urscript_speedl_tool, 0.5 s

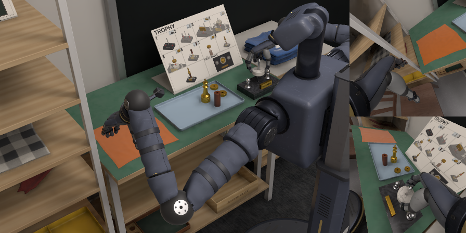R 305 1045 1752, -8 94 -33, -97 0 23, 48, tips 15 14 125, 24 76 126, 7 77 125, -10 43 56, -22 42 51. L -213 909 1139, 0 100 0, 71 0 -70, 96, tips 15 12 123, 21 -106 124, 4 -106 125, -13 -107 122, -28 -104 102. Base. Camera 1918, -4 59 81, 100 6 0

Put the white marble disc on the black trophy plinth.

speedl(in_tool([-0.027, 0.000, 0.076, 0.00, 0.00, 0.00]), a=5) # right
rq_move(167) # right
set_thumb([0.000, 0.000, 0.000]) # right
set_index([0.000, 0.000, 0.000]) # right
set_middle([0.000, 0.000, 0.000]) # right
set_ring([0.000, 0.000, 0.000]) # right
set_little([0.000, 0.000, 0.000]) # right
speedl(in_tool([0.000, 0.000, 0.000, 0.00, 0.00, 0.00]), a=5) # left
rq_move(0) # left
set_thumb([0.000, 0.000, 0.000]) # left
set_index([0.000, 0.000, 0.000]) # left
set_middle([0.000, 0.000, 0.000]) # left
set_ring([0.000, 0.000, 0.000]) # left
set_little([0.000, 0.000, 0.000]) # left
set_base([0.000, 0.000, 0.000])
